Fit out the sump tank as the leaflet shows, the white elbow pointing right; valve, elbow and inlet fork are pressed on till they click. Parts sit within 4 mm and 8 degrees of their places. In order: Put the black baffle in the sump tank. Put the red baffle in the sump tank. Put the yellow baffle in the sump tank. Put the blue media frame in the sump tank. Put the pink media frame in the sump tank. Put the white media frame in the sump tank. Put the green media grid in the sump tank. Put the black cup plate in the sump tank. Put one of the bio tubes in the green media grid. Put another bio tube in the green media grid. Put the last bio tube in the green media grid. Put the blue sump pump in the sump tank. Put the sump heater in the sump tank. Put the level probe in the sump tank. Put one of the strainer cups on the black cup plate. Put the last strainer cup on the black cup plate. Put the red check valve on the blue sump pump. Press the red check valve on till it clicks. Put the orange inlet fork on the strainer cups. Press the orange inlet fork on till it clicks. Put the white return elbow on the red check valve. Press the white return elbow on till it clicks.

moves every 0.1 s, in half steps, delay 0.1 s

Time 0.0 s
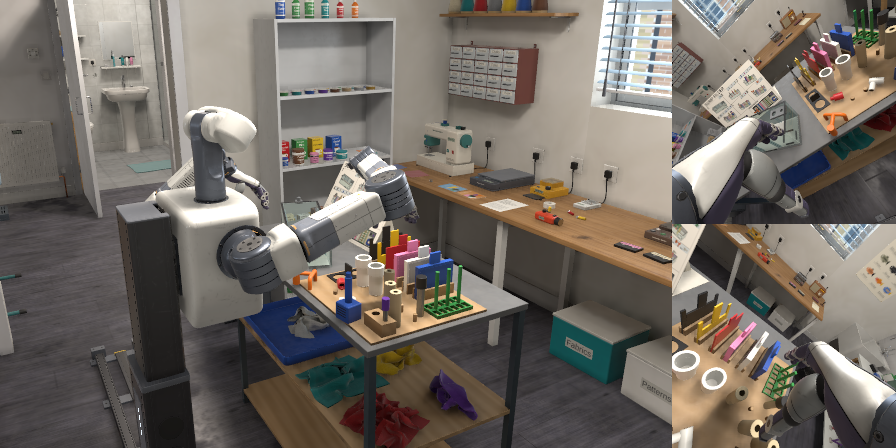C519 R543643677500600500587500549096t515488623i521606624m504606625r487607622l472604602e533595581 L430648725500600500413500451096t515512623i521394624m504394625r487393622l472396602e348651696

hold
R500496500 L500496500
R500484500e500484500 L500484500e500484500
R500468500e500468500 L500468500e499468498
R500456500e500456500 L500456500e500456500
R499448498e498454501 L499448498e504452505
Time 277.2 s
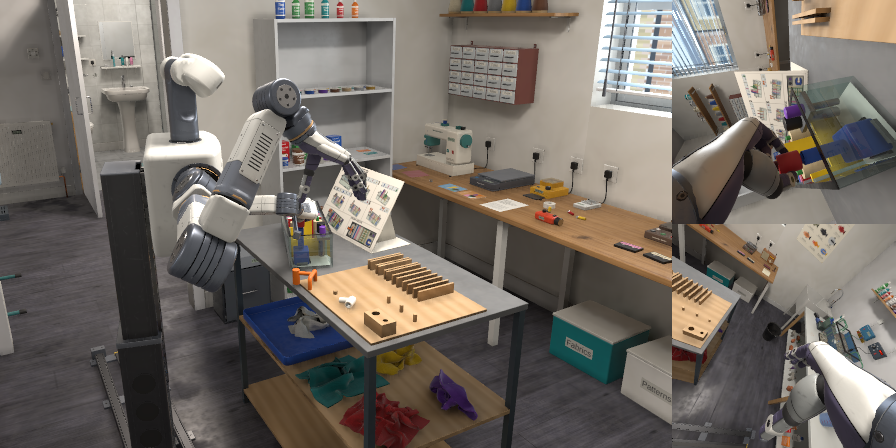C519 R499583543500600500597500526096t515488623i521606624m504606625r487607622l472604602e445596492 L470672766466555577409501459015t515475624i515435625m506455563r490457556l478458551e386650747

L498490501488500495500t499508500i500490500m500501502r500501502l500501501
L498494501486500494500t500508500i500490500m500501506r500502504l501502503
L499496503485500492500t500505500i499494500m500502507r500503505l501502506
L499496503482500491500t501501500m500501507r500501506l500500504
L499498503481500492500m500500506l500500502
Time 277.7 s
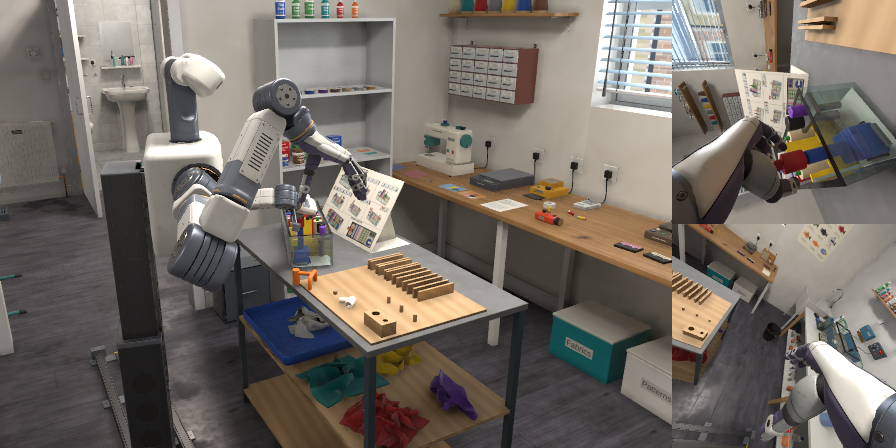C519 R499583543500600500597500526096t515488623i521606624m504606625r487607622l472604602e445596492 L469671766469564570409501459028t514484624i516424626m506456568r490459560l478460554e384649747

L499498503481500492500t501499500r500500504l500500502
L499496503478500490500t500499500r500500502
L499496503478500490500r500500502
L499498503478500490500l500500501
L499498504475500489500
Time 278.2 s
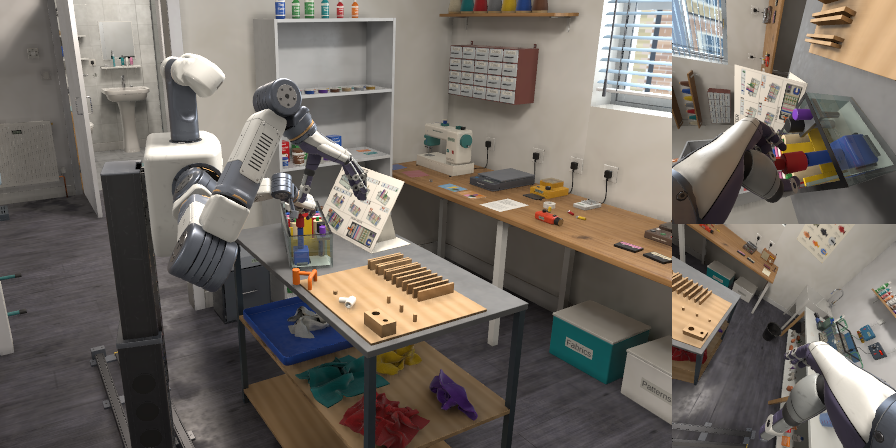C519 R499583543500600500597500526096t515488623i521606624m504606625r487607622l472604602e445596492 L469670766475579556409501459027t515483624i515424626m506456574r490459565l478460558e380648747

L499498504474500490500
L499498503475500489500l501501501
L497500503474500490500
L497500505473500488500
L499500504473500488500e482502491
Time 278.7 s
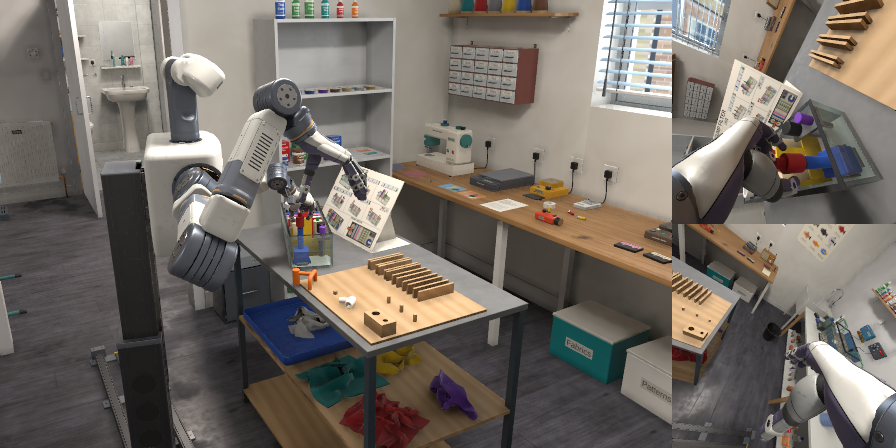C519 R499583543500600500597500526096t515488623i521606624m504606625r487607622l472604602e445596492 L469670766483591538409501459027t515482624i515424626m506456574r490459566l478461559e375648746

L499498504471502488500
L497498505471502488500
L497500505473500488500
L497502505475500489500
L499500503481500492500
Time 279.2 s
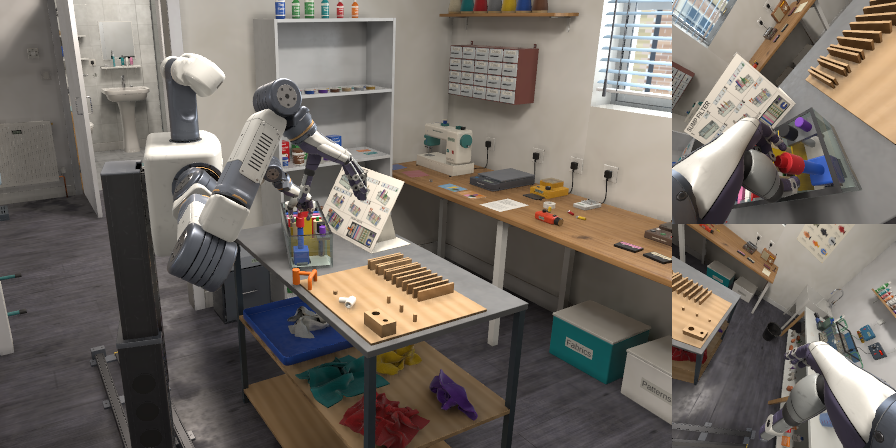C519 R499583543500600500597500526096t515488623i521606624m504606625r487607622l472604602e445596492 L469670767495599512409500459027t515482624i515424626m506456574r490459566l479461559e372649743

L500500500490500495500
hold
L500500500498500501500
hold
hold
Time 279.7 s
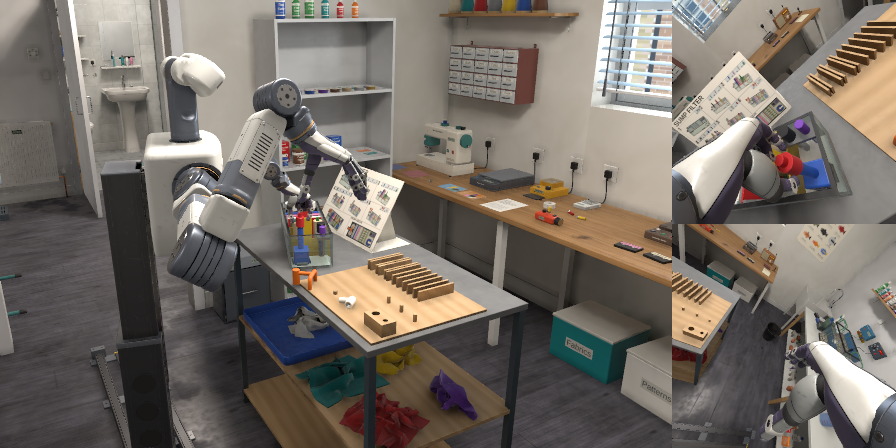C519 R499583543500600500597500526096t515488623i521606624m504606625r487607622l472604602e445596492 L469671767500600500409500459027t515482624i515424626m506456574r490459566l479461559e371650742

hold
L500500500502500499500t500495500i500505500
hold
L499498498502498499500t500495500i500506500
Lt500496500i500506500
Lt500496500i500506500
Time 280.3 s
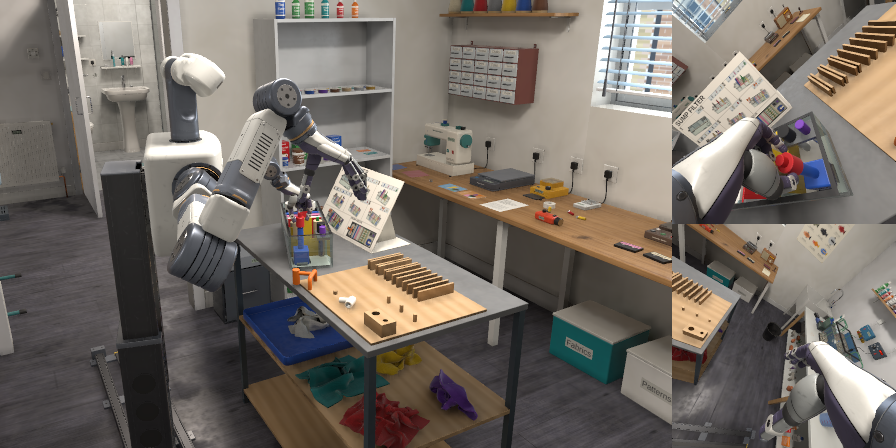C519 R499583543500600500597500526096t515488623i521606624m504606625r487607622l472604602e445596492 L469670767500600501409501459019t515477625i515430626m506456574r490459566l479461559e371651741

L498500501t500496500i500506500
Lt500501500i500506500
Lt500493498i500507498
Lt502478494i503520493m500500498r500500498l500500498
L500502500t504465486i506531485m500500497r500500497
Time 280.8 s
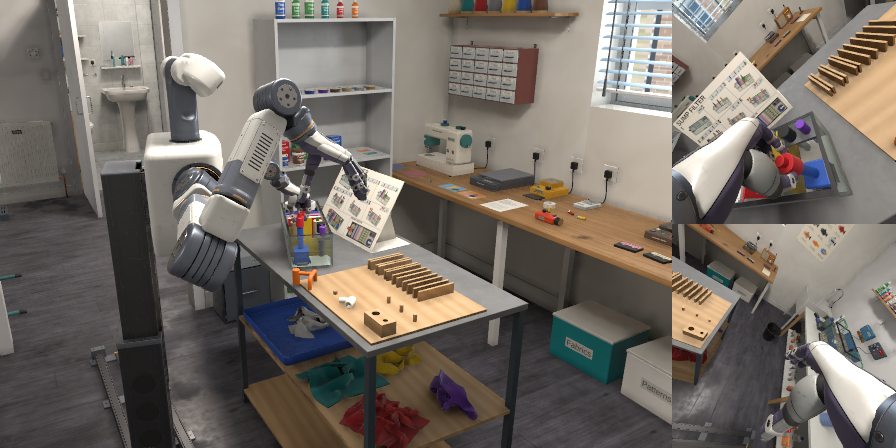C519 R500583543500600500597500526096t515488623i521606624m504606625r487607622l472604602e445596492 L469670767500600501409501459015t515476624i515436626m506456574r490459566l479461559e371651741

L500504500t504462484i507534482m500500497l501500497
L500508500t504462484i507535482m500500497r500500497
L500514500m500500497r500500497l501499497
L500520500m500500497
L500526500m500500497r500500497l500500498
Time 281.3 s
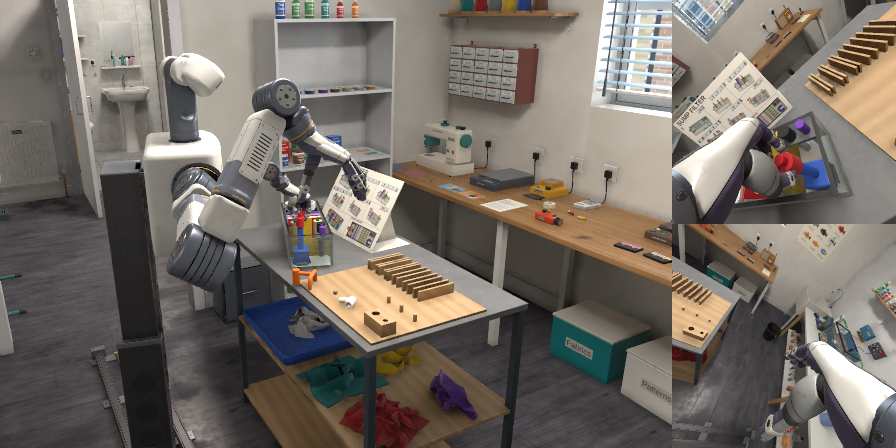C519 R499583543500600500597500526096t515488623i521606624m504606625r487607622l472604602e445596492 L469671766501600502409501459012t515473624i515437625m506456569r490460561l479460555e371651741

L499532503m500500497l500500498
L499536503m500500497r500499497l500500498
L501534502
L500534500497500503500m500500497l500499499
Lm500499498r499499498l500499499
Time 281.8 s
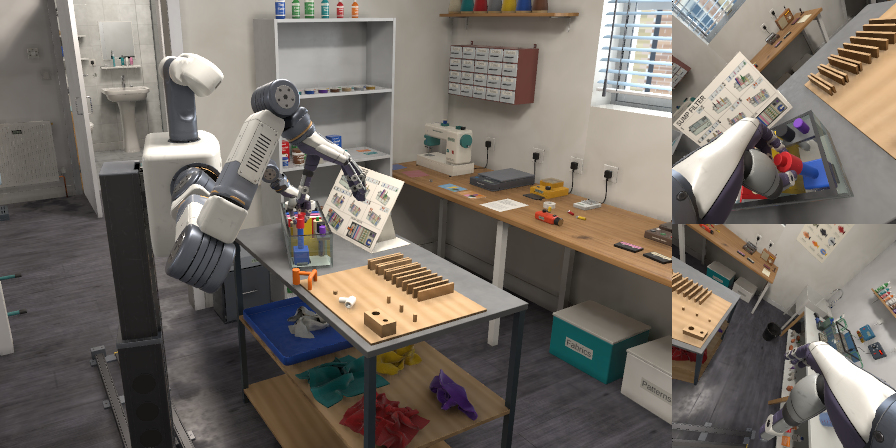C519 R499584542500600500597500526096t515488623i521606624m504606625r487607622l472604602e445596492 L469672766501600502409502459012t515473624i515436625m507456565r490459558l479460552e371651740

L501526502
L501518502
L501512502r500499499l500499499
L501506502
L500506500
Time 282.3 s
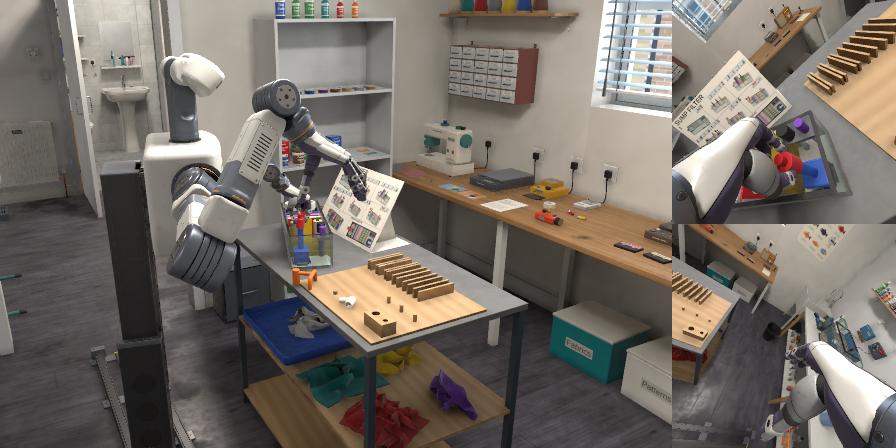C519 R499584543500600500597500526096t515488623i521606624m504606625r487607622l472604602e445596492 L469672767500600501409501459013t515473624i515436625m507455563r490458556l478459551e371651741

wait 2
L500504500t503471490i505528489
L500498500t501490498i502510498
L500486500t500501500i500499500
L500472500t500503500i500497500
L501450489500504500500t500504499i500496499
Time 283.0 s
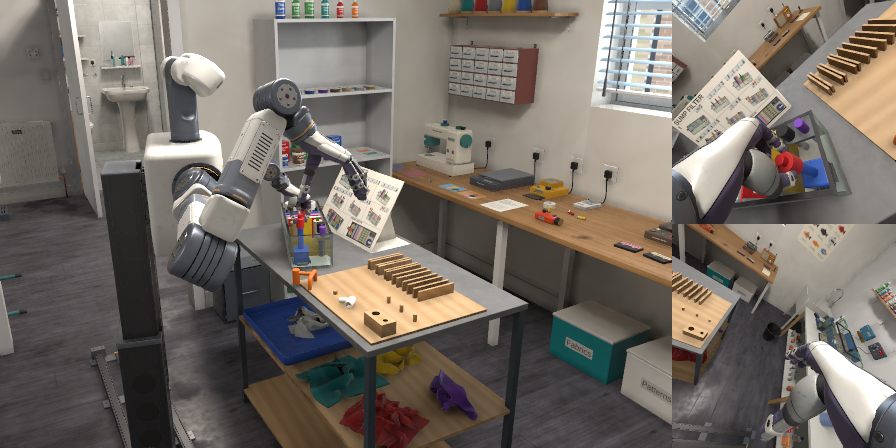C519 R500583544500600500597500526096t515488623i521606624m504606625r487607622l472604602e445596492 L469671766500600501409500459015t515475624i516435626m507455563r490457556l478458551e371651741

L502444472500510500500t500515499i499484499m500501505r500500503l500501504
L506480448500520500500t500525500i499474500m500500506r500501503l500501503
L509526424499530503500t500531500i500469500m500500506r500502507l501502505
L509548411499534503500i501478499m500500506r500501503l500501502
L509552411500534500500t501510499r500500502l500500502
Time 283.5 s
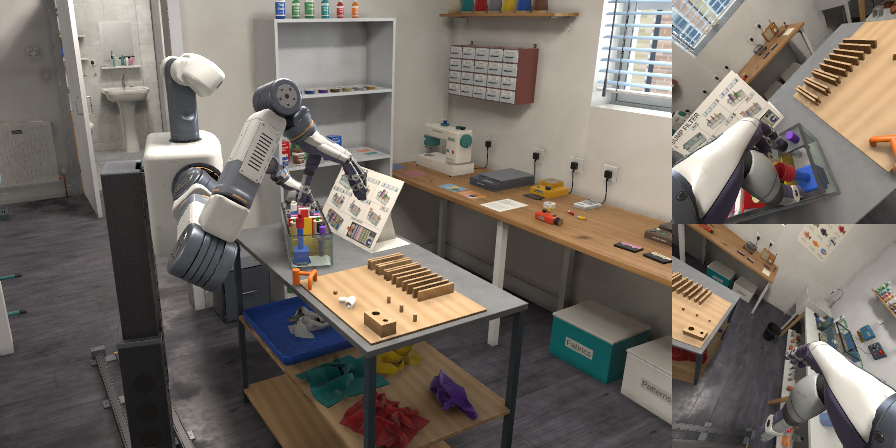C519 R499583543500600500597500526096t515488623i521606624m504606625r487607622l472604602e445596492 L470665756499600501404499472054t515500625i514407626m507455569r490459560l478460554e372649744

L509552411500534500500m500501504r500500502l500500502
L509552409498534501500
L508550413498534501500r500500502
L508552413499534503500r500500502l501500502
L509556424499528503500r500500502
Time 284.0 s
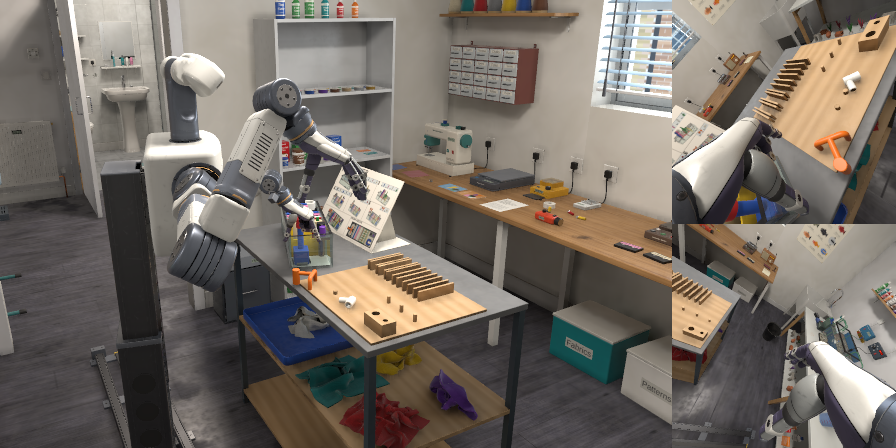C519 R499583543500600500597500526096t515488623i521606624m504606625r487607622l472604602e445596492 L473679731499600501400498505069t515510624i515396624m507457574r490459563l478460557e371652739

L507558437500524500500
L504550461499514498500r500501501l500501501
L501542483498506501500
L499524498
hold
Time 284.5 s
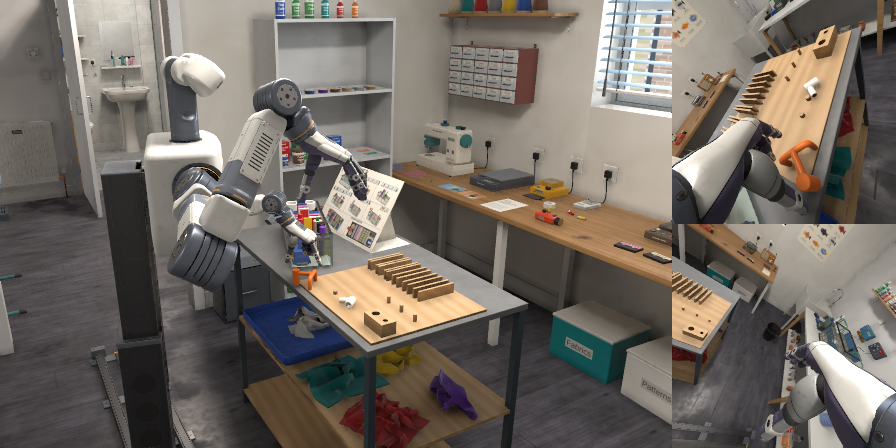C519 R500583543500600500597500526096t515488623i521606624m504606625r487607622l472604602e445596492 L474692717498600501403498522069t515510624i515396624m507457574r490460566l479461559e372656736

hold
L500500500
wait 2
L498518501501500497500t500493501i500505501
L498536501501500496500
L498536501499500496500i499506500
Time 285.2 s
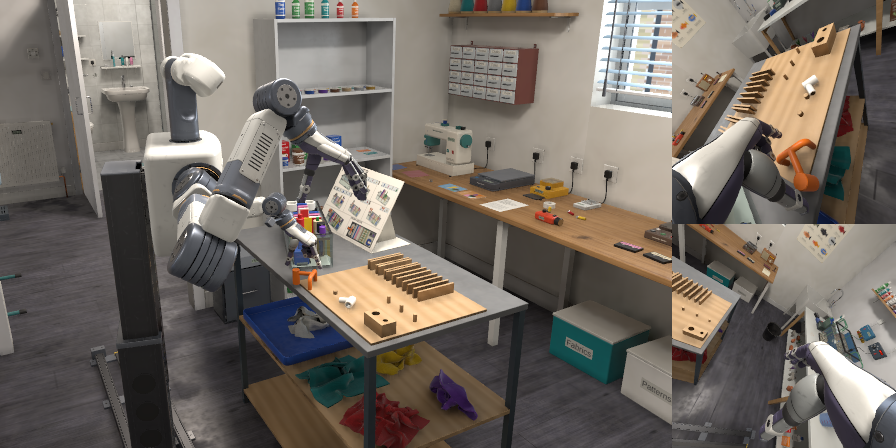C519 R499583543500600500597500526096t515488623i521606624m504606625r487607622l472604602e445596492 L474694717498600501403498523068t516510624i515397625m507457574r490460566l478461560e371657735

L498528501499500496500t499496500i499505500e488510483
L500516500i500505500
Lt499497500i500505500
Lt500497500i500505500
Lt500497500i500505500
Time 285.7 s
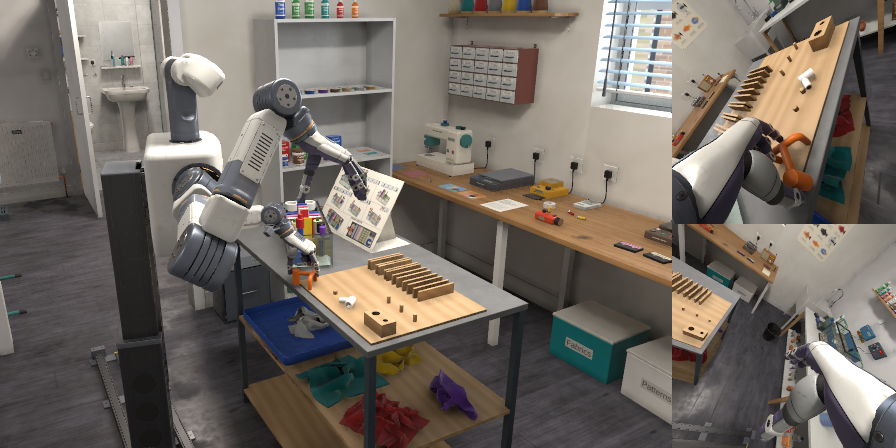C519 R499583543500600500597500526096t515488623i521606624m504606625r487607622l472604602e445596492 L474701717501600501403501523053t515500625i515408625m507457574r490460566l478461560e369658732

Lt500497500i500505500
hold
Lt501487500i501514500m500500498r500499498l501499498
L500498500t501476500i502523499m500500497r500500497
L500488500t501473499i502526498m500500497r500500497l501499497
L500476500t501471498i502527497m500500497r500500497
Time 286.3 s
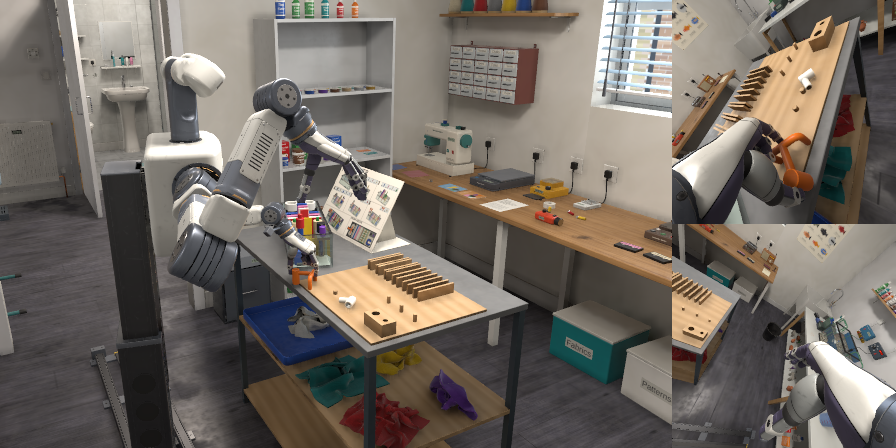C519 R500583543500600500597500526096t515488623i521606624m504606625r487607622l472604602e445596492 L474701717501600501403500523048t515498625i515413625m507457572r490460564l479460558e369658732

L500456500m500500497r500500497l500500498
L500438500m500500497r500500497l500500498
L500422500i502527497m500500497r500500497l500500498
L502408499
L500402500t501472498m500500497r500499497l500499498
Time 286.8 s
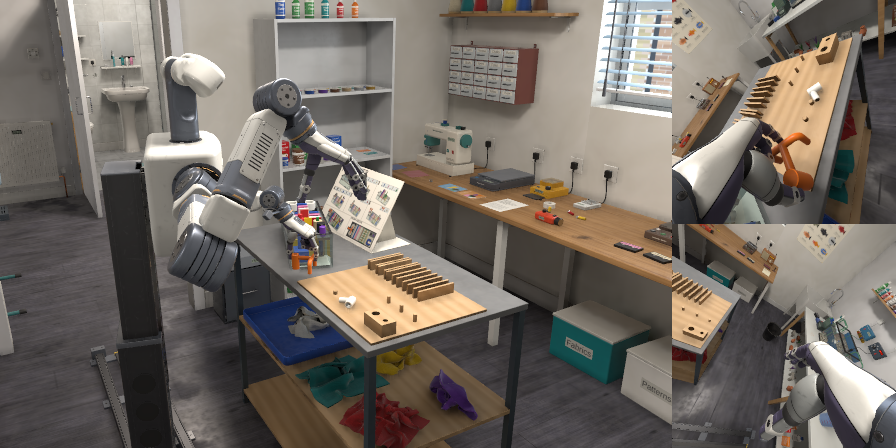C519 R499583543500600500597500526096t515488623i521606624m504606625r487607622l472604602e445596492 L474688717501600501403501523048t515497625i515413625m507456568r490460560l479460555e371655737

L500398500
L500400500m500500497l500499498e541478535
L500404500
L500414500m500499498r499499499l500499498
L500432500
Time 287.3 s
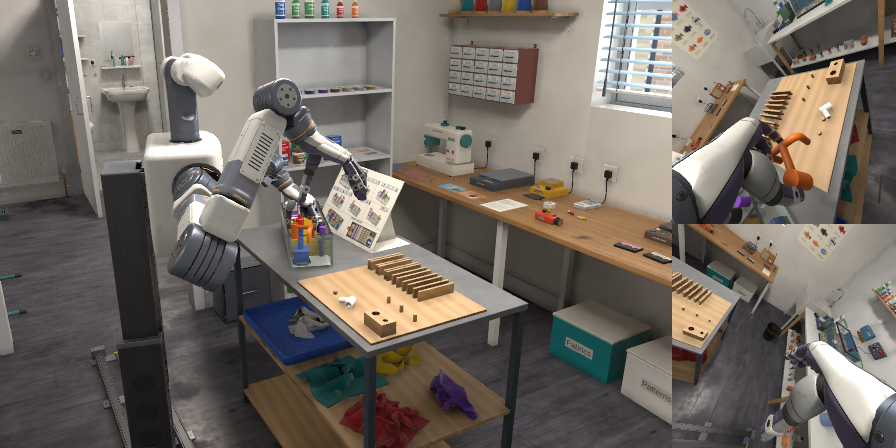C519 R499583543500600500597500526096t515488623i521606624m504606625r487607622l472604602e445596492 L474660717501600501403501523048t515497625i515413625m507456564r490459557l478459552e381649747

L500454500
L500472500
Lt502472498r500499499
L500498500
hold
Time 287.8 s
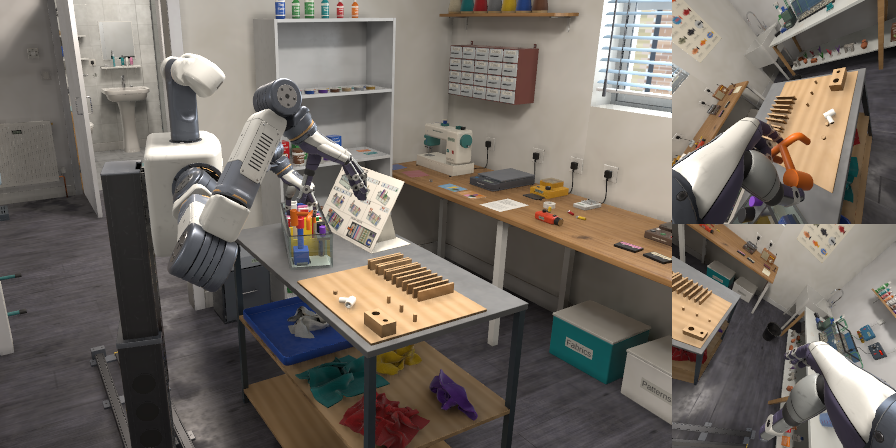C519 R499583543500600500597500526096t515488623i521606624m504606625r487607622l472604602e445596492 L474649717501600501403501523048t515497625i515413625m507455563r490457556l478458551e386644752

hold
B500502500
B499507498
L501500502 B496514496
B494522494
B493529492
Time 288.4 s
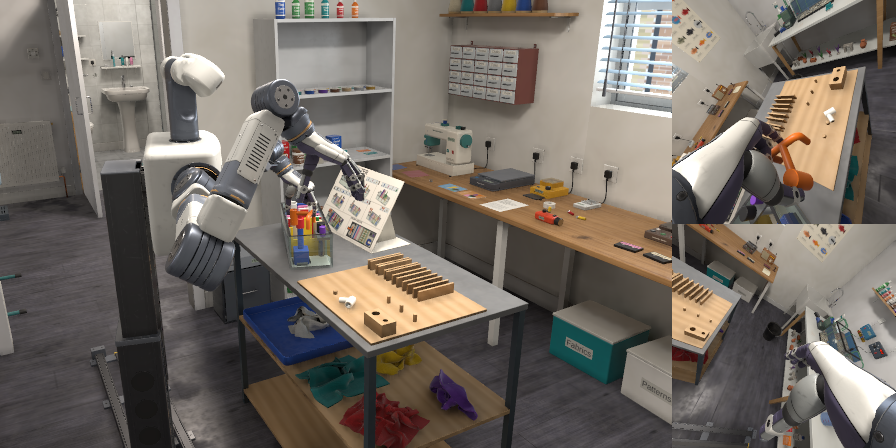C519 R498584545500600500597500525096t515488623i521606624m504606625r487607622l472604602e443596494 L474649719500600501403500523048t515497625i515413625m507455563r490457556l478458550e386644754

B491536490
B489542488
B487547487
B485552485
B483557484
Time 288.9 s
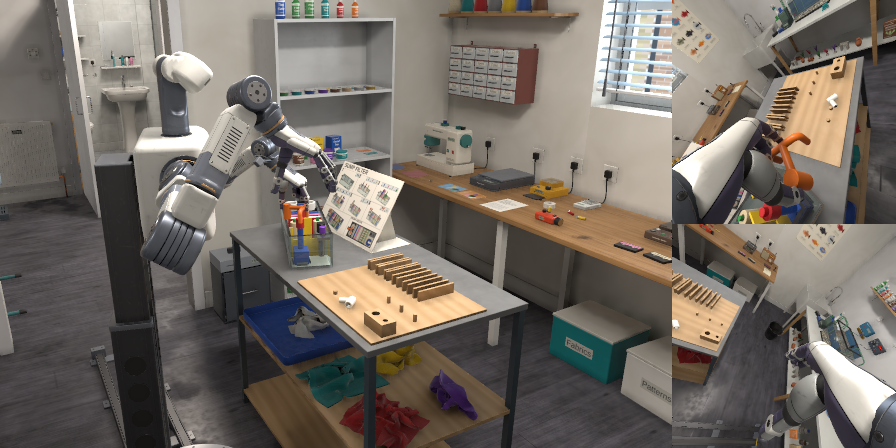C519 R484584560500600500598500521096t515488623i521606624m504606625r487607622l472604602e427596511 L467649735501600501404500527048t515497625i515413625m507455563r490457556l478458550e381644773

B481561483
B480562482
B478564481
B477565481
B476566481
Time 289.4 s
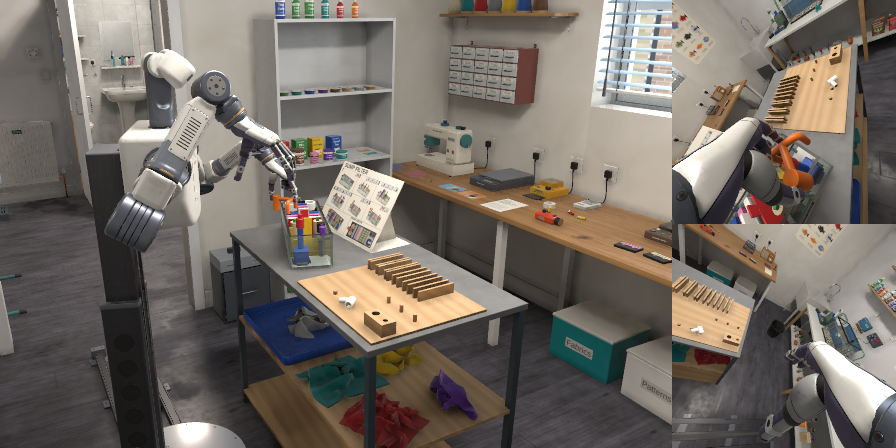C519 R459583587500600500599500514096t515488623i521606624m504606625r487607622l472604602e401596538 L454649762501600501406500534048t515497625i515413625m507455563r490457556l478458550e372644804

B475565481
B474564481
B474561482
B474559482
B475555483
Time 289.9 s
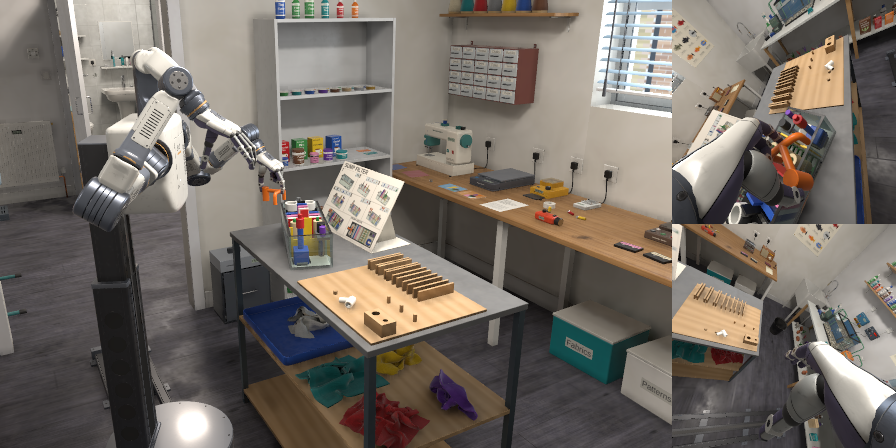C519 R433583614500600500600500507096t515488623i521606624m504606625r487607622l472604602e373596570 L441649789501600501409501541048t515497625i515413625m507455563r490457556l478458550e363644836

B476550485
B478546486
B480541487
B482535489
B484529491
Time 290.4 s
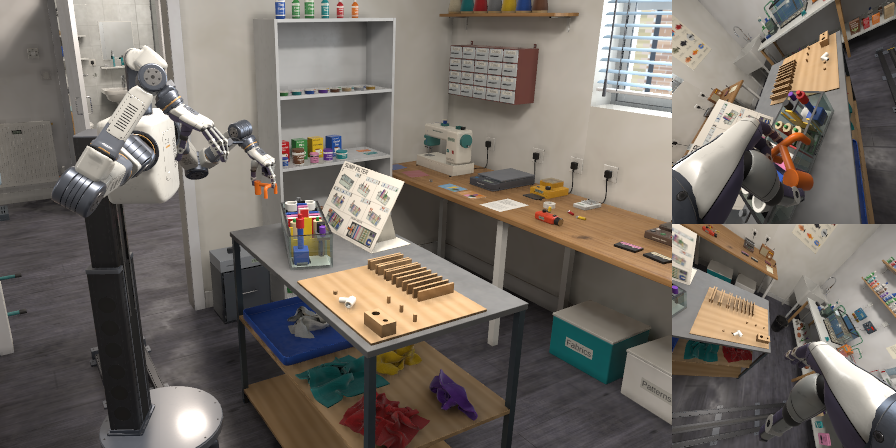C519 R415583633500600500600500502096t515488623i521606624m504606625r487607622l472604602e350596595 L432649807501600500411501546048t515497625i515413625m507455563r490457556l478458550e356644861

B487523493
B491517495
B494510496
hold
hold
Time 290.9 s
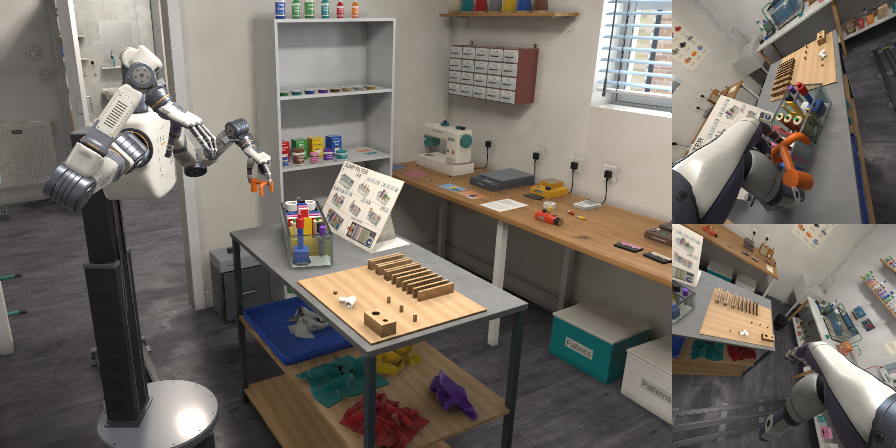C519 R406583642500600500600500499096t515488623i521606624m504606625r487607622l472604602e340596606 L428649817501600500412501548048t515497625i515413625m507455563r490457556l478458550e353644872

hold
hold
hold
hold
L499512503
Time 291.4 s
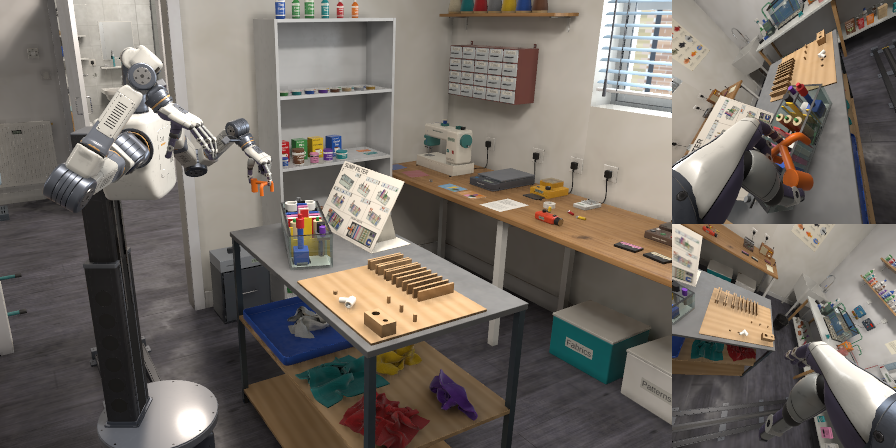C519 R406584641500600500600500499096t515488623i521606624m504606625r487607622l472604602e340596606 L428649816501600501412500548048t515497625i515413625m507455563r490457556l478458550e353644872

L500528500
L500552500
L500570506500502500500
L496576527500510500500
L492570549500516500500
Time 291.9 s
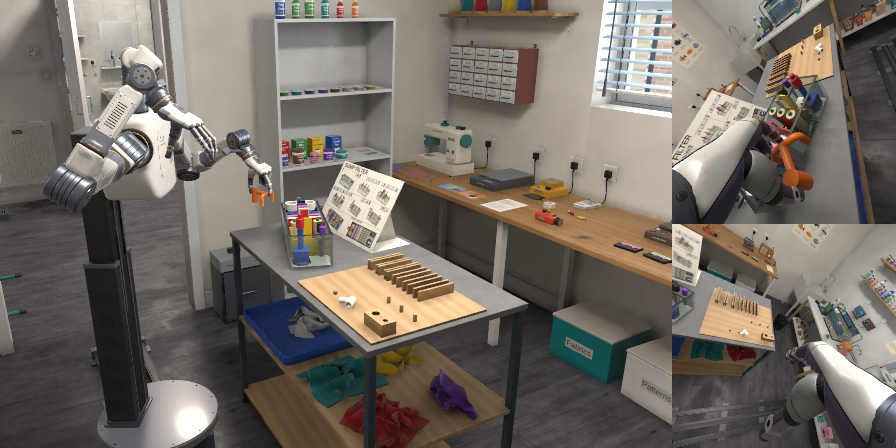C519 R406584641500600500600500499096t515488623i521606624m504606625r487607622l472604602e340596606 L428662817500600501413500549048t515497625i515413625m507455563r490457556l478458550e346648870

L490546575500524500500e443486506
L489518592500530500500e459474515
L495492596500534500500e482466523
L504478591500536500500
L518472582500538500500
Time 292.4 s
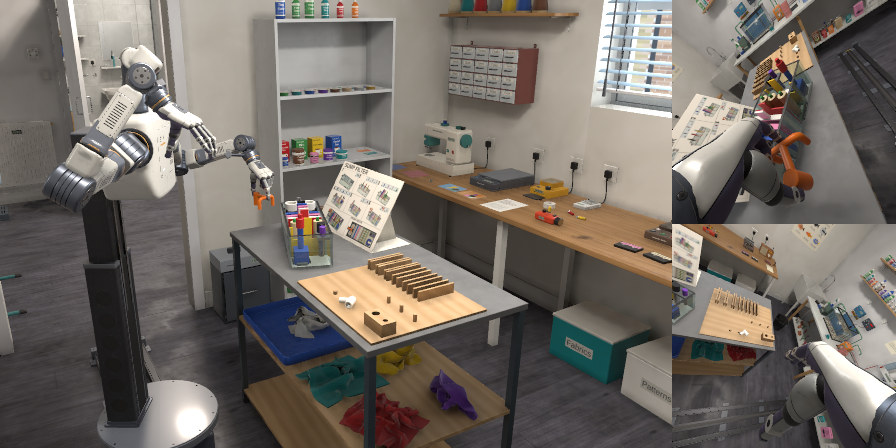C519 R406583642500600500600500499096t515488623i521606624m504606625r487607622l472604602e340596606 L425669837500600500426500568048t515497625i515413625m507455563r490457556l478458550e333643872

L534472567500538500500
L556470549500538500500
L569472533503536501500
L571474519503530501500e593452516
L568480510500526500500e588474499
